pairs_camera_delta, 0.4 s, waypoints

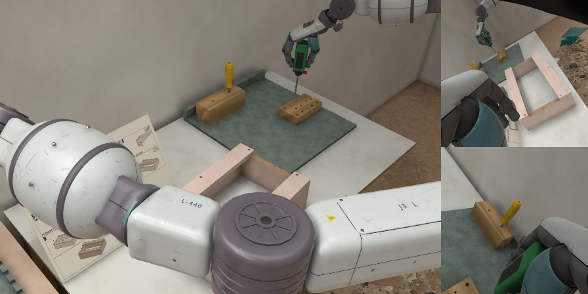R 285 -306 1724, -1 77 63, -96 -18 21, 35, tips 22 29 153, 34 85 155, 9 85 155. L -254 101 934, -1 77 63, -59 51 -63, 51, tips 21 -22 153, 30 -93 155, 6 -93 155. Base. Camera 1078, 0 -77 -63

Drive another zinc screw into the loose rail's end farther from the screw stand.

R: position x=+3 y=+16 z=+12 rotation rx=+0.0 ry=+0.1 rz=-0.1 grip=-15 thumb thumb_x=+5 thumb_y=+42 thumb_z=-16 index index_x=-2 index_y=-24 index_z=-7 middle middle_x=-2 middle_y=-20 middle_z=-9 | L: position x=+0 y=+0 z=+0 grip=+1 thumb thumb_x=+0 thumb_y=+0 thumb_z=+0 index index_x=+0 index_y=+0 index_z=+0 middle middle_x=-1 middle_y=+0 middle_z=+0 | base forward=+0 left=+0 turn_left=+0.0
